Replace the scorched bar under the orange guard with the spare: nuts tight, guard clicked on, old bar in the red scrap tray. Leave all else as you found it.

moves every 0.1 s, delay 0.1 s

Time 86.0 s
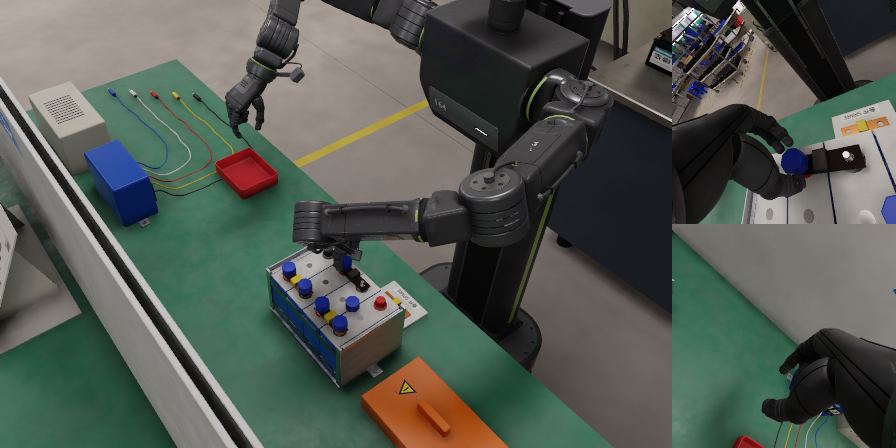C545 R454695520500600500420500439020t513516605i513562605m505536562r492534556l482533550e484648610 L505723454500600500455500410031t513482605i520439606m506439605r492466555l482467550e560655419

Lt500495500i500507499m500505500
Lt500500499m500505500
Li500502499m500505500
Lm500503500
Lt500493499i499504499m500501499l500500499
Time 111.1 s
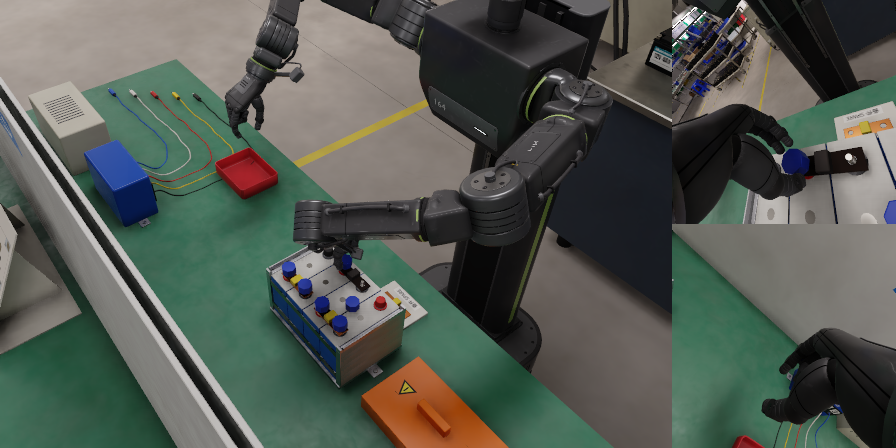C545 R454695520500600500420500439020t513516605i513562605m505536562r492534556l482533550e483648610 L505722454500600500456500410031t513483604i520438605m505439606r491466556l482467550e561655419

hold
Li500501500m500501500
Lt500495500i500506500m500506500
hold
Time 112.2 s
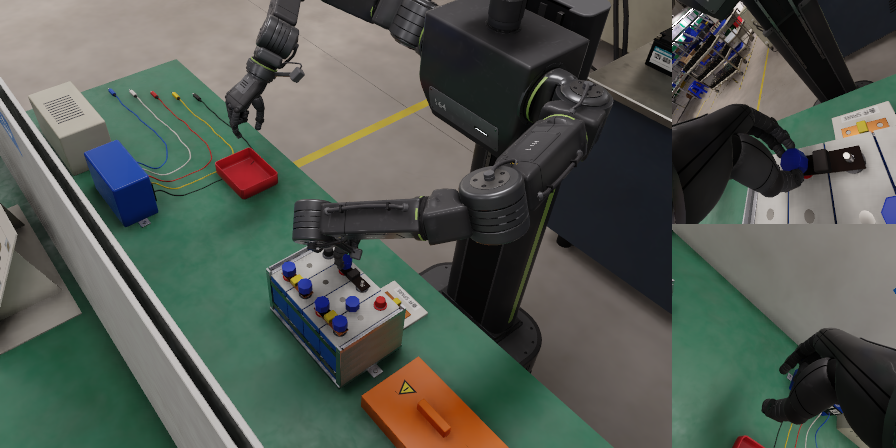C545 R454695520500600500420500439020t513516605i513562605m505536562r492534556l482533550e484648610 L505722454500600500456500410021t513478604i520444605m506444605r491466554l482467548e560655420

L501500500500462500500t501490498r500500498l501500498e526493483
L501500500500440501500r500500498
L501500499500427501500t501489497m499506498r500500498l500500498e545479475
L501499499500421501500t501487496i499507498m499507497r500500498l500500498
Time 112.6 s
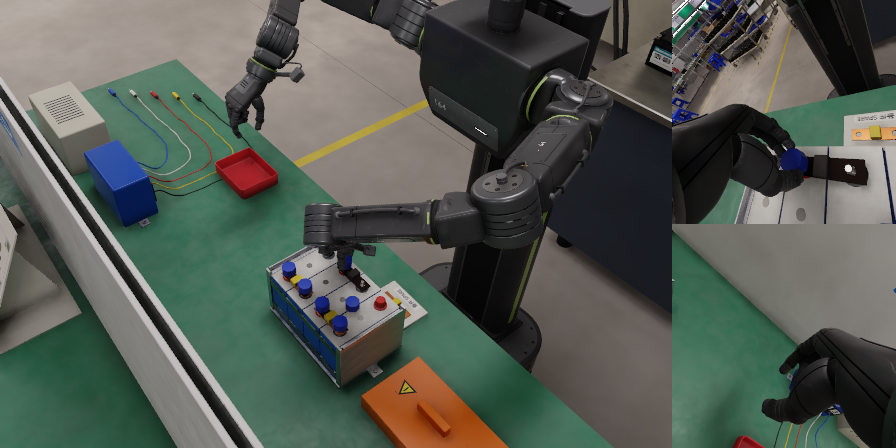C545 R454695520500600500420500439020t513516605i513562605m505536562r491534556l482533550e484648610 L505722454500600499495499400021t513478604i520444605m506444605r491466552l483467546e570651413

L500499500501419501500t501486496i499508498m499508497r500500498e531456492
L500499500502432502500r500499498l500499498
L501498501503452502500r500499498
L501498501503470502500t501486496m500506498r500499498
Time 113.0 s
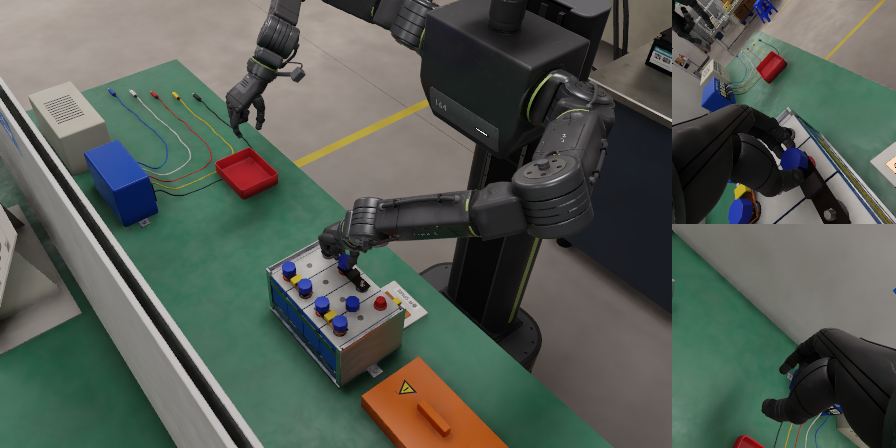C545 R455695520500600500420500439020t513516605i513562605m505536562r492534556l482533550e483648610 L505722454501600498569498428020t513478604i521445605m505446605r492466549l482466544e577637413

L501499500501480501500
L501499500500484500500e485470520
L502499500500486500500e489480515
L502499501500487500500e498493504
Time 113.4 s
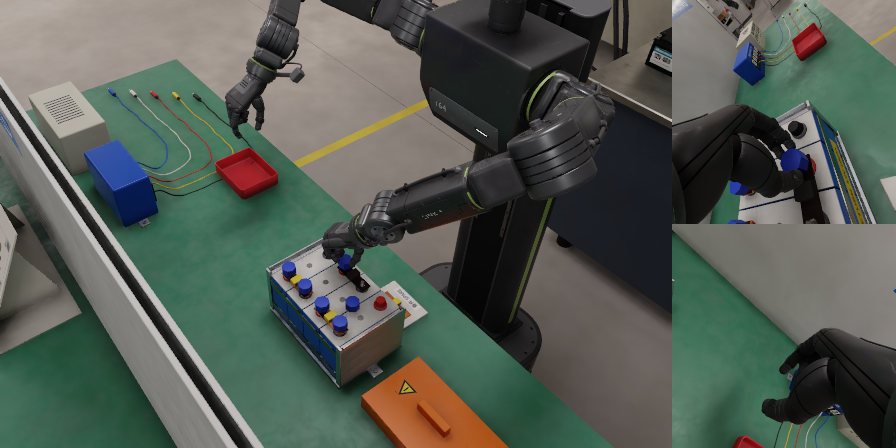C545 R454695520500600500420500439020t513516605i513562605m505536562r491534556l482533550e483648610 L505722454500600500584499446020t512478604i521445605m505446605r492465548l482466543e573627419

L502500502501487500500i498506498m500505498r500499499l500499499
L501499501500486500500t503489498i498505499m500504499
L501499500500485501500t504488497
L500499499500485501500t505486497i499506498m501506498
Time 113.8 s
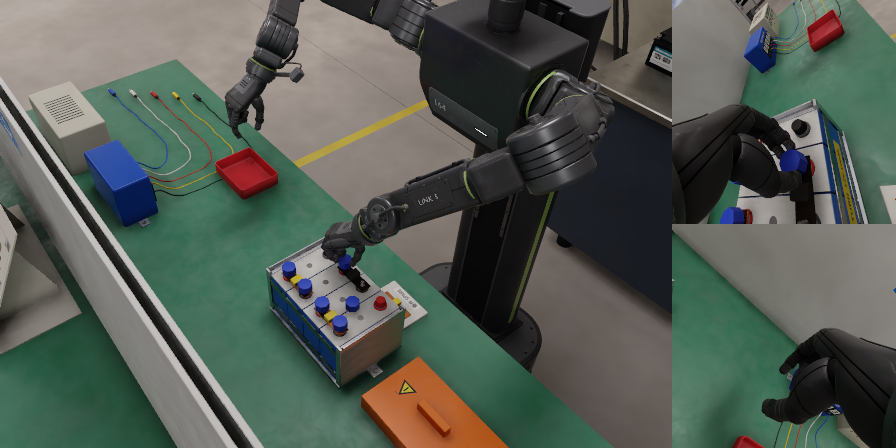C545 R454695520500600500420500439020t513516605i513562605m505536562r492534556l482533550e484648610 L505722454501600500591499458020t510478604i520445605m504445605r492464547l482465543e576632414

L500499500500483501500t505485496i499508497
L501500500500468500500t505485496m500507497e508533488
L501499500500448500500
L500499500500431501500i498507498e483535500
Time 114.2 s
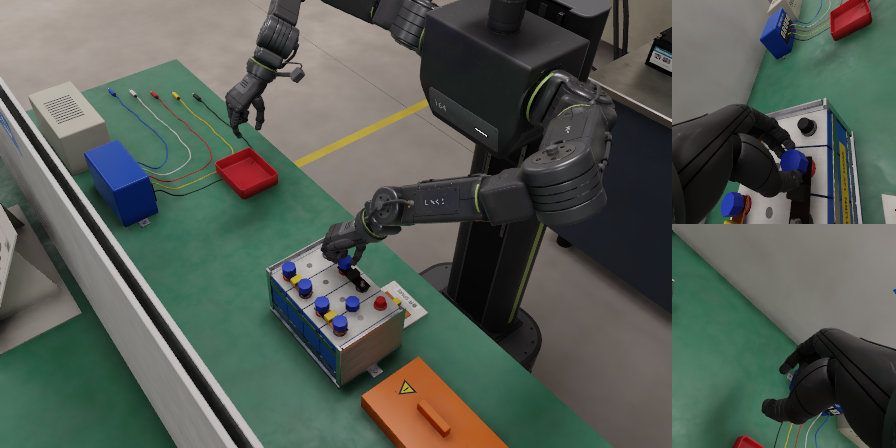C545 R454695520500600500420500439020t513516605i513562605m505536562r492534556l482533550e484648610 L505722454502600500598499481020t511478604i520445605m505445605r492464547l482465542e579641410

L500498500499422502500e462521514
L500498501499419502500e443494532
L500499501499419501500e432470551
L500499501498419501500e430455567
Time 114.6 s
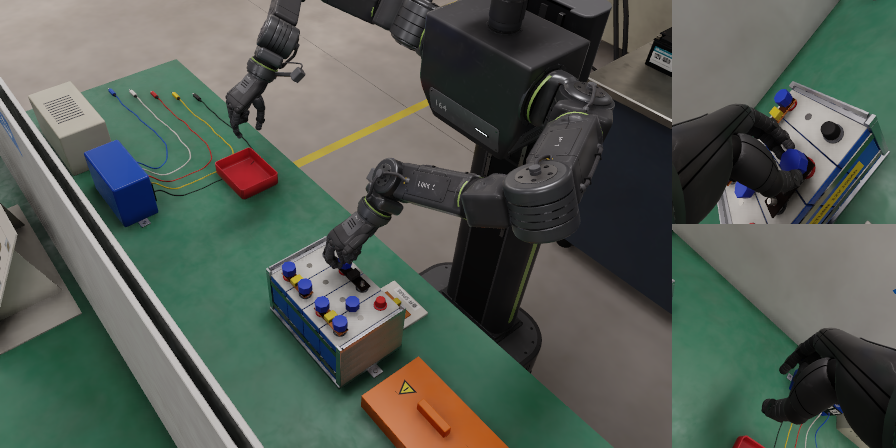C545 R455695520500600500420500439020t513516605i513562605m505536562r492534556l482533550e483648610 L505722454501600502581498558020t512478604i520445605m504446605r492464547l482465542e566643417

L501498500497418500500e436451578
L501498500497418500500e447462577
L501498500498418500500e459481564
L501498500498418500500e468493553
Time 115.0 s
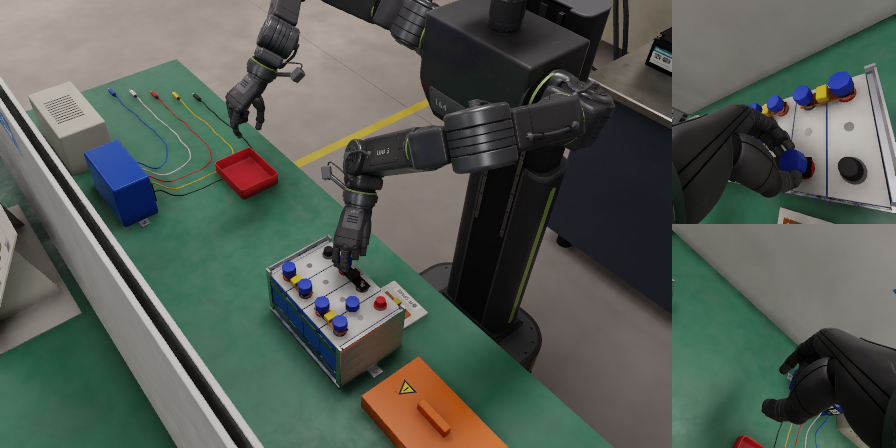C545 R454695520500600500420500439020t513516605i513562605m505536562r492534556l482533550e483648610 L506722454500600501507499600020t511478604i520445605m504446605r492464547l482465542e548630439

L501498500499420500500e474499546
L500496501500440500500t506485496m501506498e482498535
L500494501500464500500e491497522
L500494501
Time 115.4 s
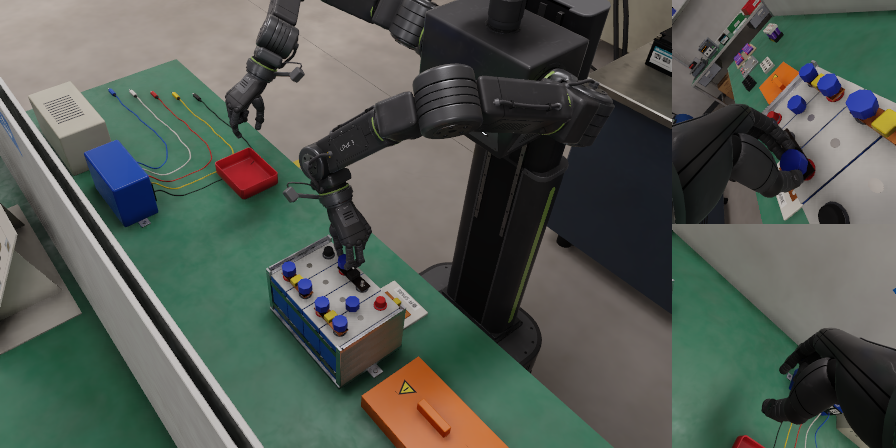C545 R454695520500600500420500439020t513516605i513562605m505536562r492534556l482533550e483648610 L506722454500600500435500576020t513478604i519445605m505446605r492464547l482465542e542629451

hold
Lt500489497i499506498m500503499
hold
Lt498489497
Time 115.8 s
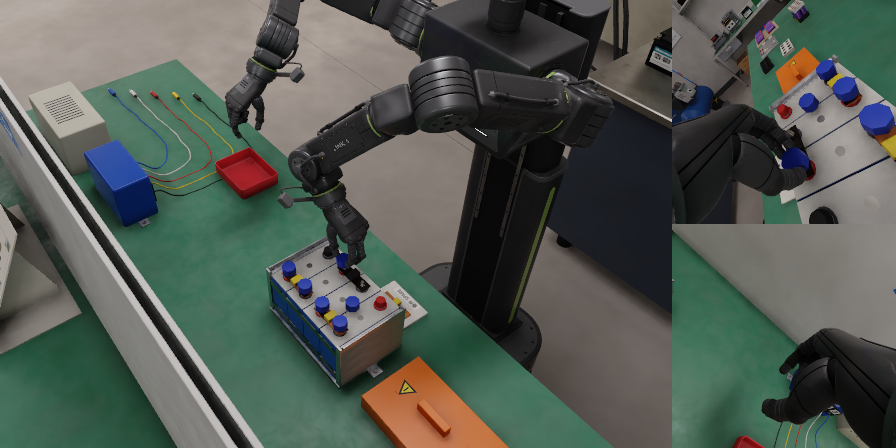C545 R454695520500600500420500439020t513516605i513562605m505536562r492534556l482533550e483648610 L505721454500600500429500570021t516478604i520444605m505446605r492464547l482465542e542628452

Li499507499
R502499499 L502498500t499488497
R507501492 L503490498500501500500m500504499
R514504484 L504481495500503500500e507485500
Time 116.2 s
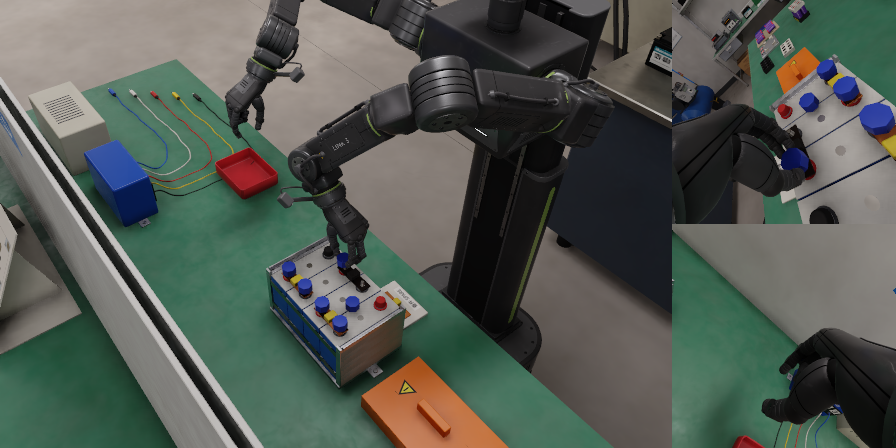C545 R454695520500600500420500439020t513516605i513562605m505536562r491534556l482533550e483648609 L505721454500600500429500570021t514478604i520444606m505445605r492464547l482465542e542628452

R523507473 L511478483500509500500e516481486
R531509463 L519481468500515500500e524481473
R537511455 L527487455500520500500
R541512450 L530492447500523500500t500486496i499509497m500506497
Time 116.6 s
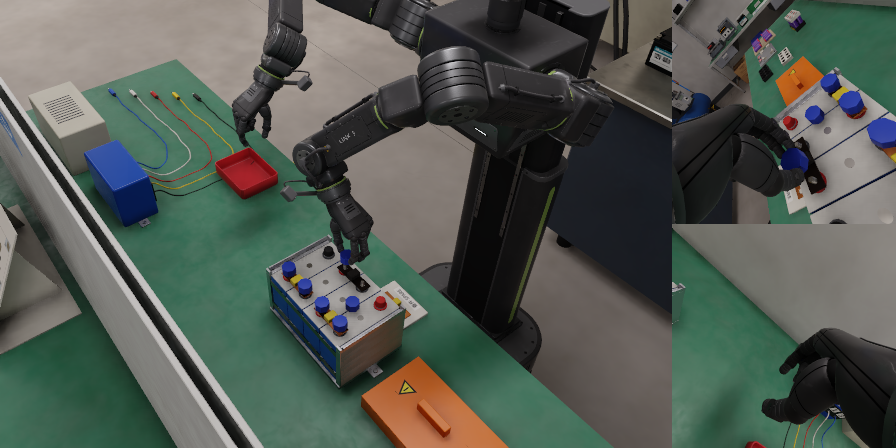C545 R461697512500600500420500440020t513516605i513562605m505536562r492534556l482533550e478643599 L508715448500600500436500577021t514478604i520444606m505445606r492464547l482465542e549622445

R543513448 L532496444500524500500e539486461
R543514448 L533498444500525500500
R543514448e487490425 L533499444500525500500m500506498
R544514448e494484421 L533500444500525500500e551500455
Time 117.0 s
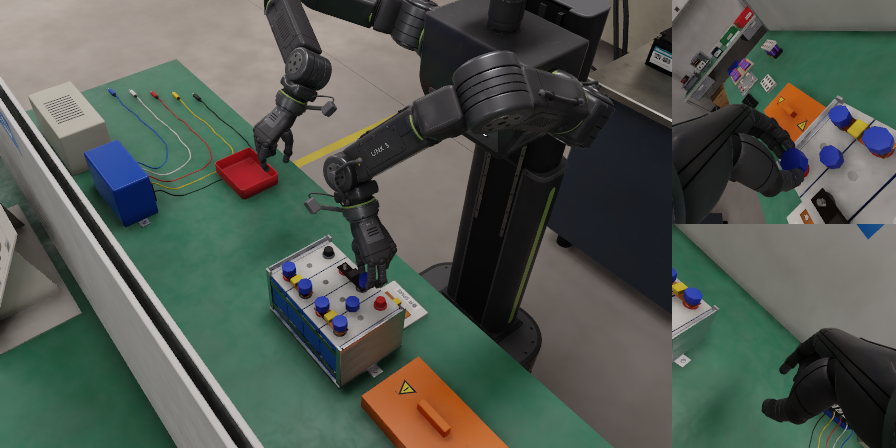C545 R473701495500600501420500440020t513516605i513562605m505536562r492534556l482533550e471640578 L518713430500600500459499591020t513478604i520444605m505445605r492464547l482465542e562617433

R544514448e501483420 L533500444500525500500e560511449
R544514447e509481418 L534501444500525500500e569521446
R544514447e515486420 L534500444499525500500e575527451
R543513448e523485421 L533499444499524500500e579530458
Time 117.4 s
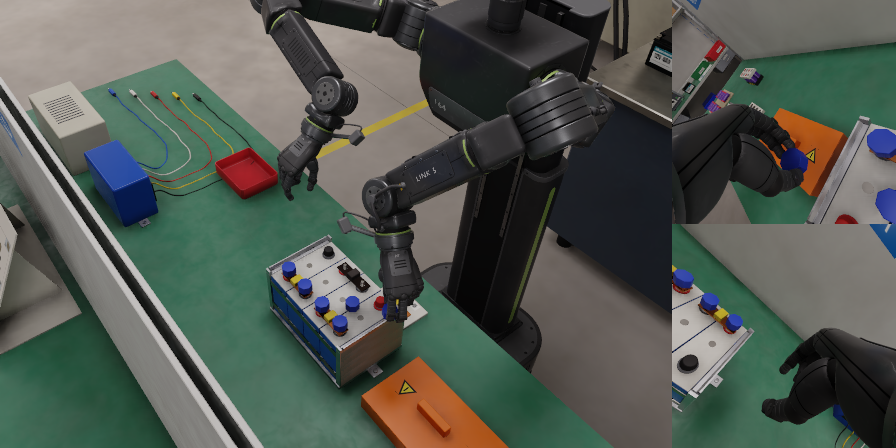C545 R486706478500600500420500440020t513516605i513562605m505536562r492534556l482533550e472634552 L527713412500600501485499599020t513478604i520444605m505445605r492464547l482465542e582621417

R542514449e526492426 L531498447499523500500e578531467
R542515450e528501431 L529497451499521500500e573531476
R541518451 L525497458499519500500e564530484
R538521454 L521497466499516500500e553529490
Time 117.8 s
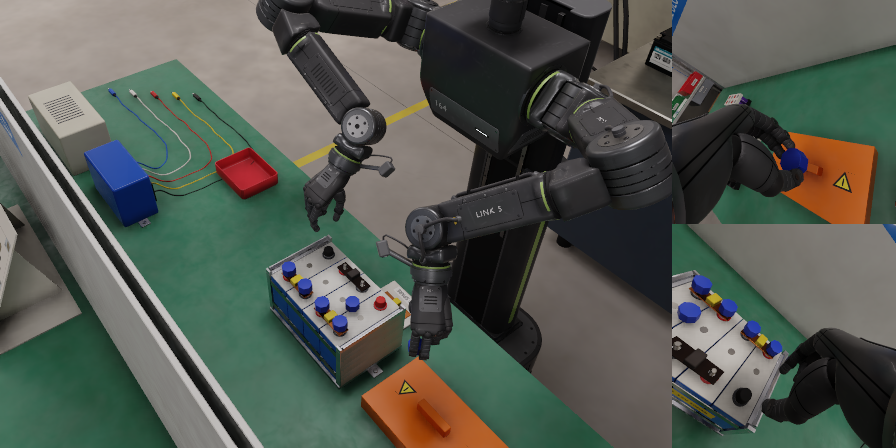C545 R499711462500600501420500440020t513516605i513562605m505536562r491534556l482533550e481633529 L537713395500600501510499599020t513478604i520444605m505445605r492464547l482465542e606630408

R531526463 L514498477
R522530474
R513530486 L503498496499502500500t500488497i499507498m500505499
R506528494 Lt500490498i499506499m500504499
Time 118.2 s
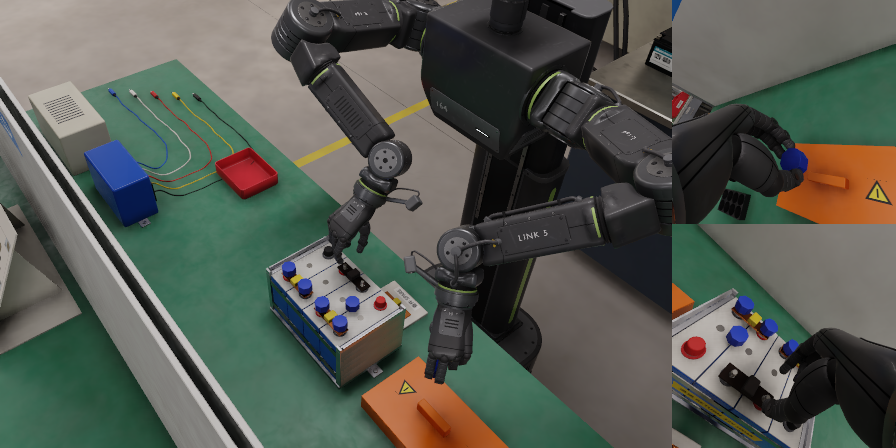C545 R509719450500600501420500440020t513516605i513562605m505536562r492534556l482533550e487640516 L541713387500600501522499598020t513478604i520444605m505445605r492464547l482465542e615635406

R502521499
R501516501
R500509501
hold
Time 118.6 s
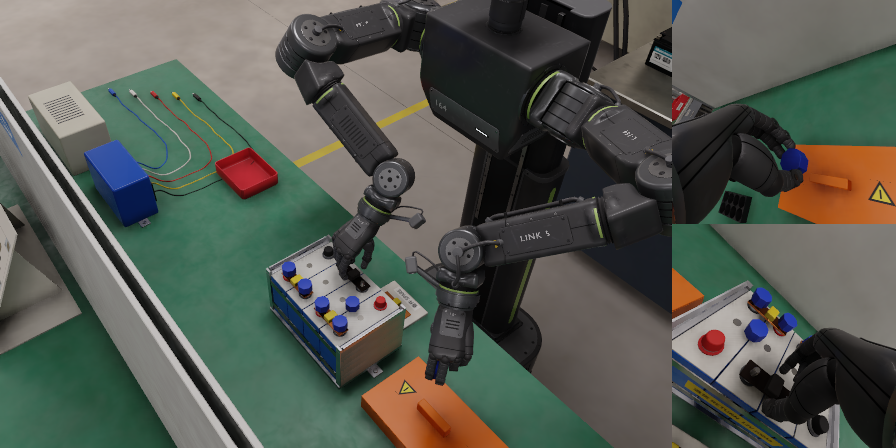C545 R510726448500600500420500439020t513516605i513562605m505536562r492534556l482533550e488644514 L541712387500600500522500598021t512478604i520444606m505445606r492464547l482465542e615635406

hold
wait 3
L500499502
R499499503 L499499503
hold
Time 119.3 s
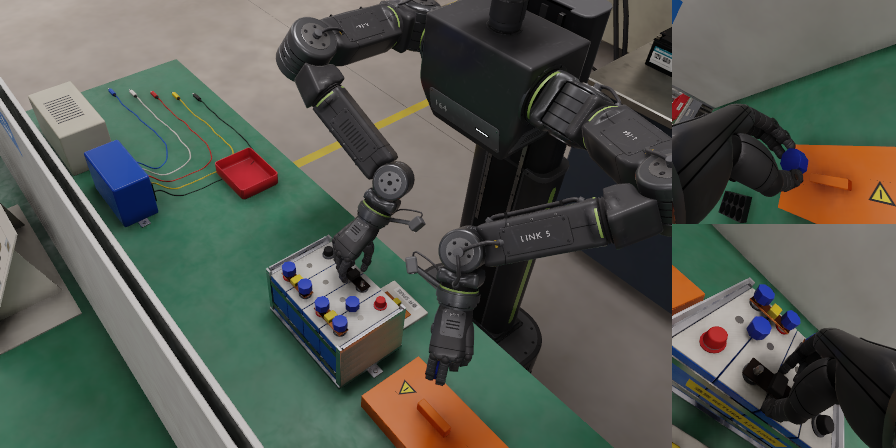C545 R510727448500600500420500439020t513516605i513562605m505536562r492534556l482533550e487645514 L541713387500600500522500598021t512478604i520444606m505445606r492464547l482465542e615635406

hold
hold
hold
Rt500503500i500498500 L500499501
Rt500506500i500495500 Lt502490497i498507498
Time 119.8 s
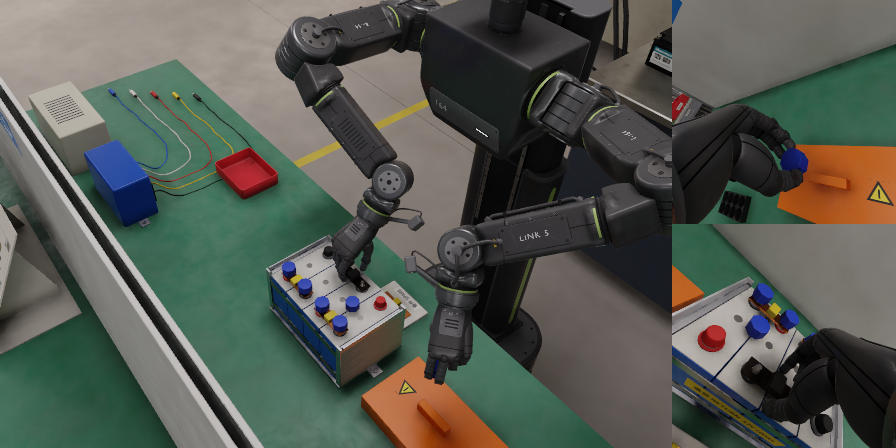C545 R509727449500600500420500439020t513516605i513562605m505536562r492534556l482533550e487644515 L541713388500600500522500598021t512478604i520444606m505445606r492464547l482465542e615635406

hold
Rt500505500i500495500
Rt500505500i500495500
Rt500504500i500495500
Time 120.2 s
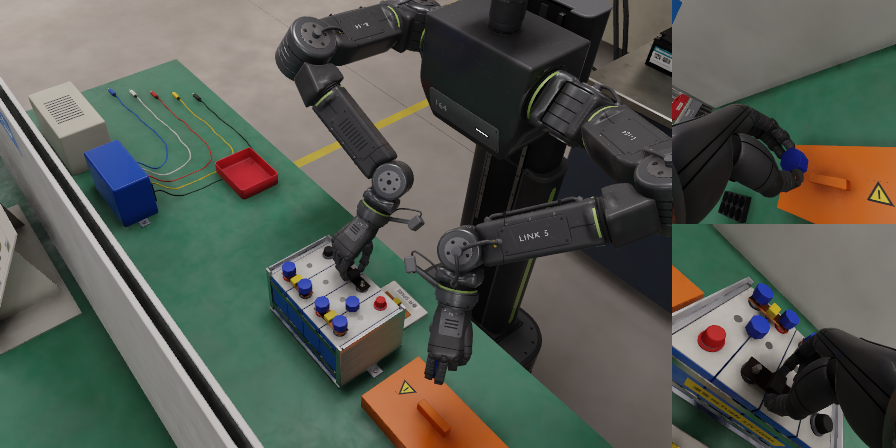C545 R509727449500600500420500439011t513523605i513557606m505536562r492534556l482533550e487644515 L541713388500600500522500598021t513478604i520444606m505445606r492464547l482465542e615635406

Rt500502500i500499500
Rt501505498i501494498m500500499r500500499l501500499
Rt501510497i502489497m500500498r500500497l501500498
Rt501515495i502484495m500500497
Rt501514496l501500498
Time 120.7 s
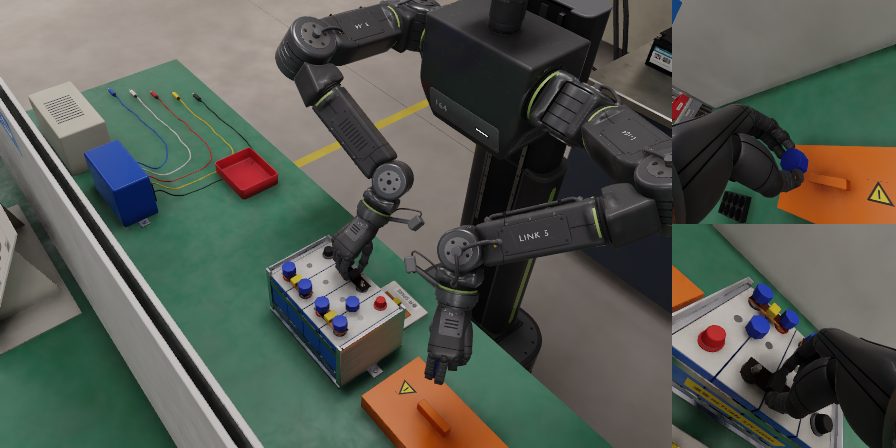C545 R509727449500600500420500439009t513524604i513555605m505536561r492534554l482533549e487644515 L541713388500600500522500598021t513478604i520444606m505445606r492464547l482465542e615635406

R500497501m500500497r500500498l501500498
R500494501t501514496r500500498
R500491502m500500497r500500498l500500498
R501488502
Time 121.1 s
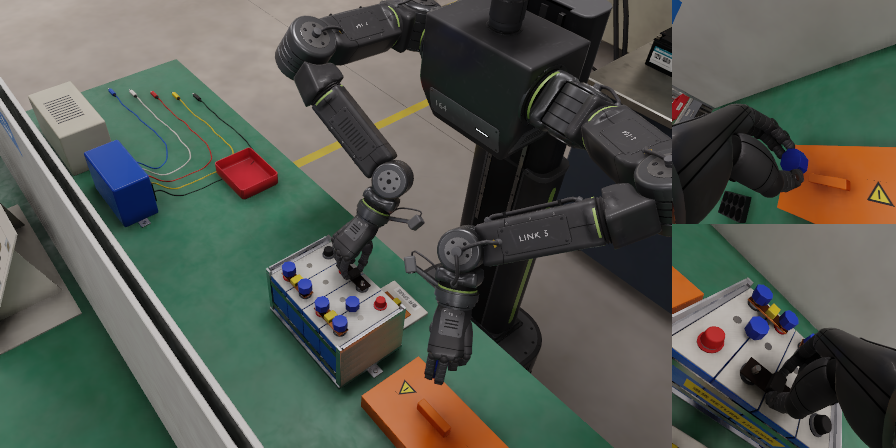C545 R509726449500600500420500439008t513524604i513554605m505536558r492534552l483533546e487644515 L541713388500600500522500598021t513478604i520444606m505445606r492464547l482465542e615635406

R500482503m500500497r500500498l500500498
R499475505
R490474518
R481478533m500501498r500501498l500501499
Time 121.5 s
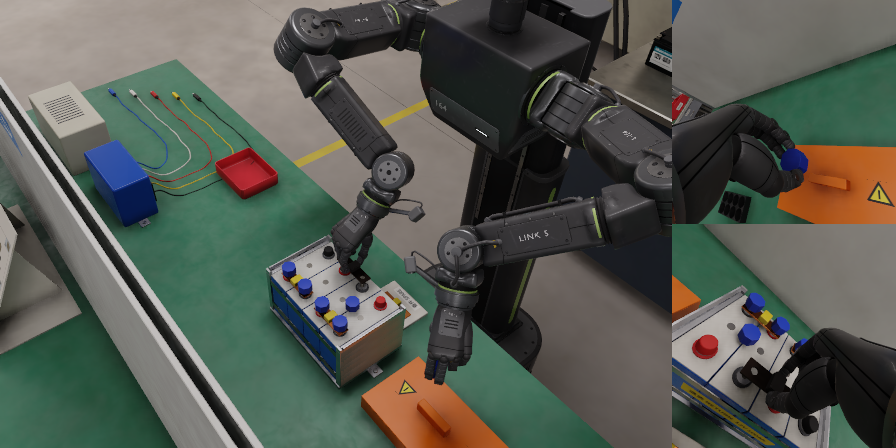C545 R509720450500600500420500439008t513524604i513554605m505536555r492533550l482533545e486639518 L541713387500600500522499598021t513478604i520444606m505445606r492464547l482465542e615635406

R471485548
R467491556
R464495561500500500500
R464498562r500501499l500501499e477491563
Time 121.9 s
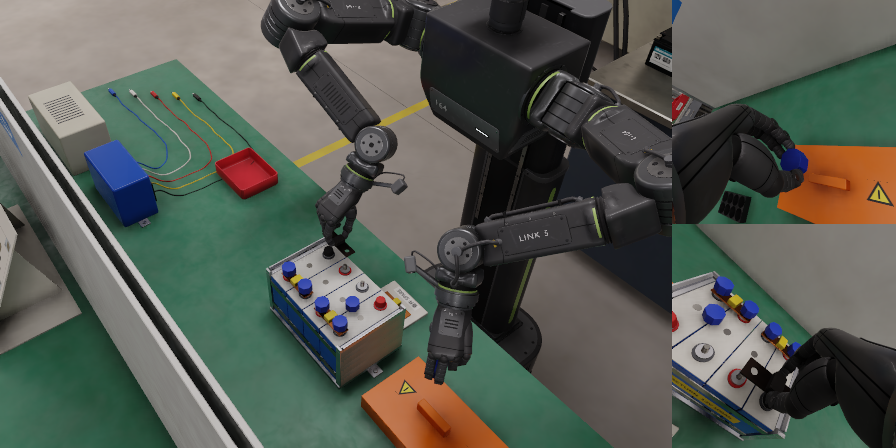C545 R499716466500600499421500439009t513524604i513554605m505537553r492534548l482534544e478635533 L541712388500600500522499598021t513478604i520444606m505445606r492464547l482465542e615635406

R464500563
R464502562
R464505562e486508575 Lt500490498
R464508562r499501499e488524584
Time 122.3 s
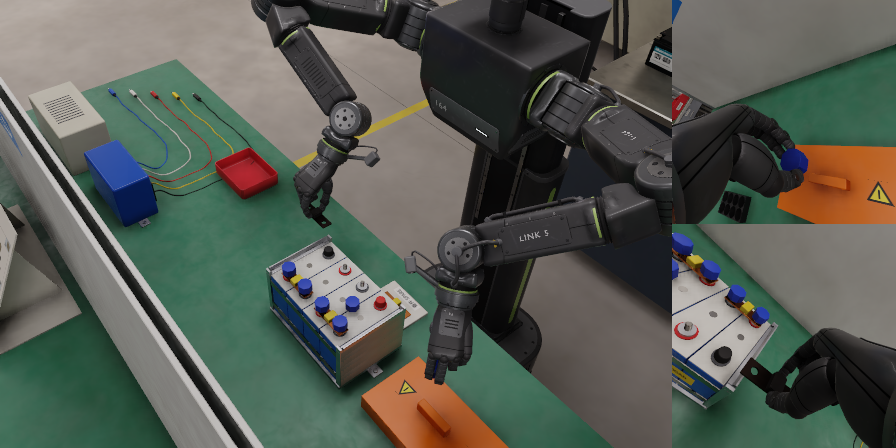C545 R488716485500600499421499439009t513524604i513554605m505537553r492535548l482535543e472634556 L541713388500600501522499598021t513478604i520444606m505445606r492464547l482465542e615635406

R464512562e493539592
R465516561e502550593
R465518560e512549592
R465519560e523546587
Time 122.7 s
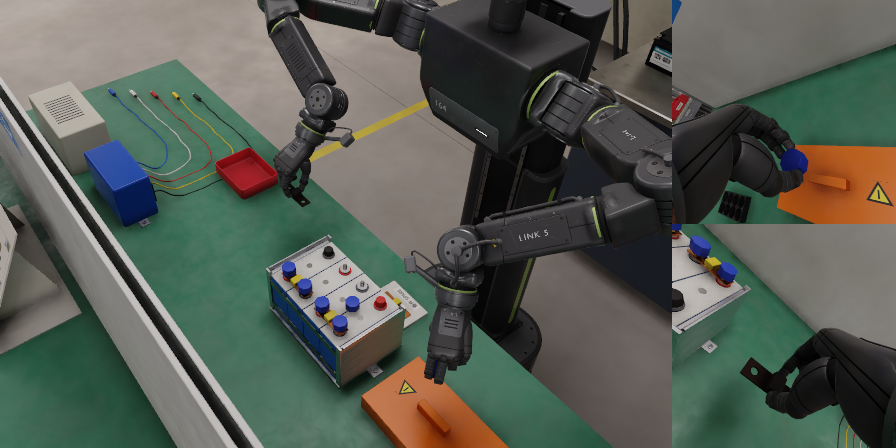C545 R476720504500600499421500439009t513524604i513554605m505537553r491536547l482535543e471647585 L541712388500600500522499598021t512478604i520444606m505445605r492464547l482465542e615635406

R464520561e531537580
R464520561
R464520561
R465520560
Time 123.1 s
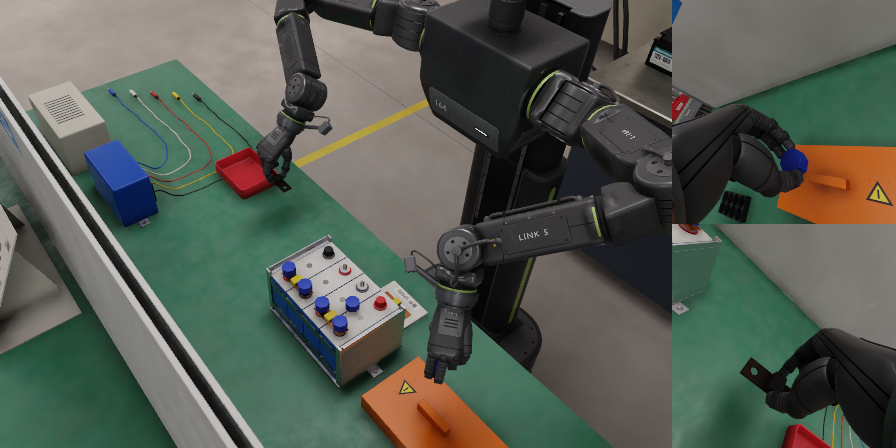C545 R465727522500600500421500439009t513524604i513554605m505537553r491536547l482535543e482657609 L541712388500600500522500598021t512478604i520444606m505445605r492464547l482465542e615635406

R465520559
R465520559
R466520559
R466521558
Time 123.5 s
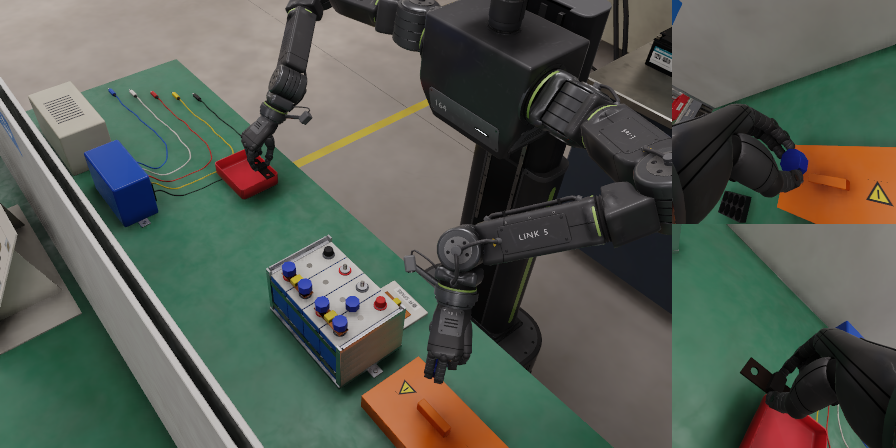C545 R454734541500600500421500439009t513524604i513554605m505537553r491536547l482535543e494660622 L541712388500600500522500598021t512478604i520444606m505445605r492464547l482465542e615635406

R469521553
R472522547
R479523536
R487524525
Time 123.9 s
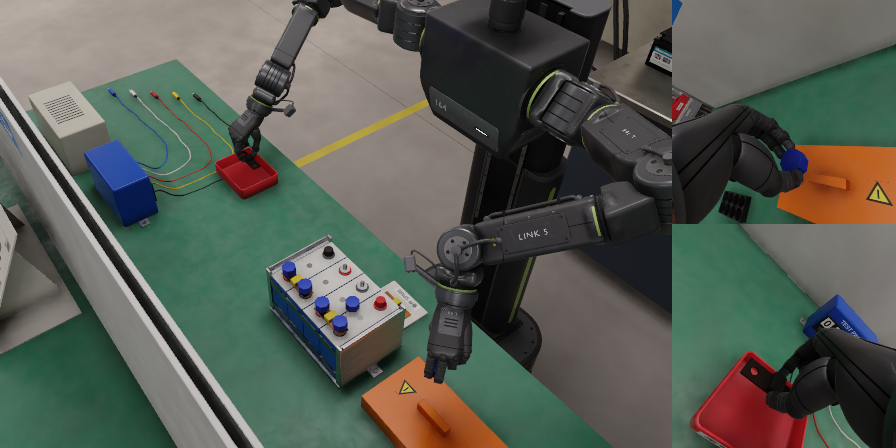C545 R445741556500600500421500439009t513524604i513554605m505537553r491536547l482535543e499661626 L541712388500600500522500598021t512478604i520444606m505445605r492464547l482465542e615635406

R494518513
R498510506
hold
hold
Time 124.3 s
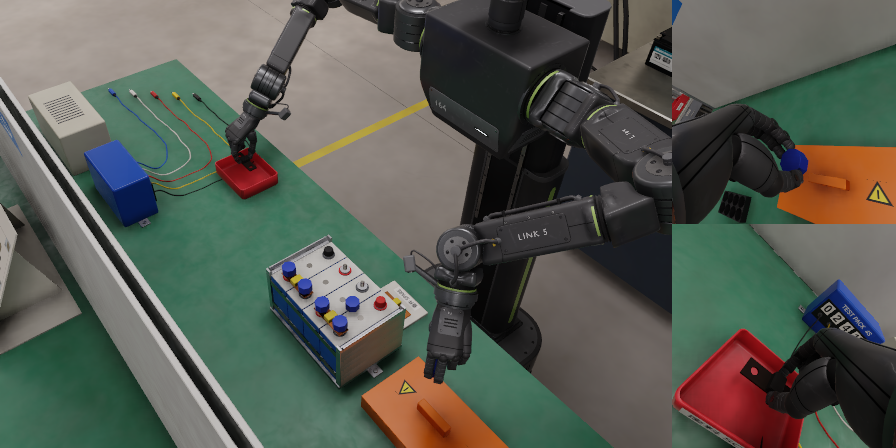C545 R443746560500600500421500439009t513524604i513554605m505537553r491536547l482535543e498661625 L540712388500600500522500598021t512478604i520444606m505445605r492464547l482465542e614635406

R501500500
hold
hold
R500510498
R499520496
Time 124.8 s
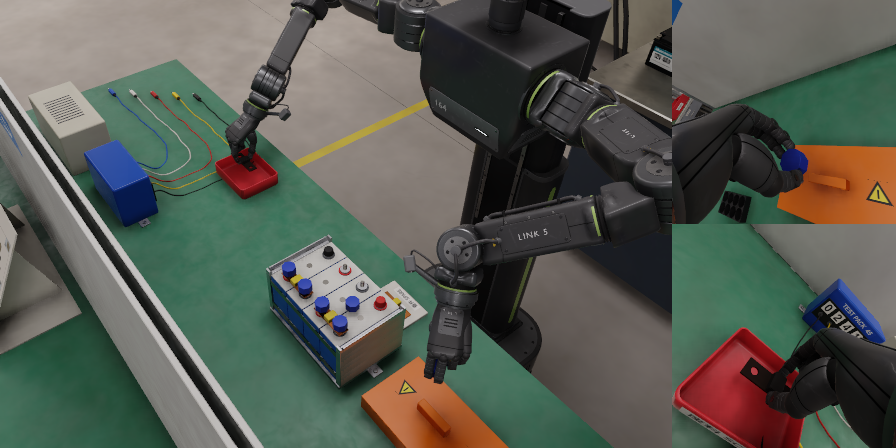C545 R443746560500600500420500439009t513524604i513554605m505537553r491536547l482535543e498661625 L540712388500600500522500598021t512478604i520444606m505445605r492464547l482465542e614635406

R499527496
R500528497500499500500
R501524499
R502517500
